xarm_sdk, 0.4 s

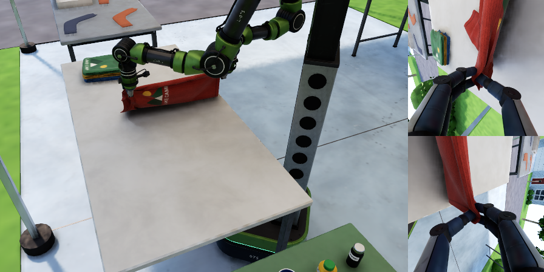R 309 -103 173, 49 -57 -65, 43 -50 76, 0, tips 0 -8 144, 12 4 146, -12 3 146. L 631 170 175, 44 -52 -73, -47 56 -68, 0, tips 0 7 144, 12 -7 146, -12 -6 146. Base. Camera -55 1268 912, 24 -75 -62, -95 -30 0
right.set_servo_cartesian([309.2, -102.8, 173.0, 130.9, 0.1, 40.7])
right.set_gripper_position(0)
right.move_thumb(0.0, -8.1, 143.7)
right.move_index(11.5, 3.9, 146.3)
right.move_middle(-11.5, 3.1, 145.5)
left.set_servo_cartesian([631.3, 169.6, 174.7, -137.2, -0.1, -139.9])
left.set_gripper_position(0)
left.move_thumb(0.0, 7.4, 144.3)
left.move_index(11.5, -6.6, 145.9)
left.move_middle(-11.5, -6.5, 145.7)
base.move(0.0, 0.0, 0.0)

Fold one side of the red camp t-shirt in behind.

right.set_servo_cartesian([276.4, -65.2, 125.0, 138.1, 0.2, 40.7])
right.move_thumb(0.0, 18.7, 126.4)
right.move_index(11.5, -19.6, 132.8)
right.move_middle(-11.5, -18.2, 132.6)
left.set_servo_cartesian([599.5, 206.8, 125.5, -141.7, -0.2, -139.7])
left.move_thumb(0.0, -20.7, 126.7)
left.move_index(11.5, 16.0, 133.3)
left.move_middle(-11.5, 16.3, 133.6)
base.move(0.1, 0.0, 0.0)
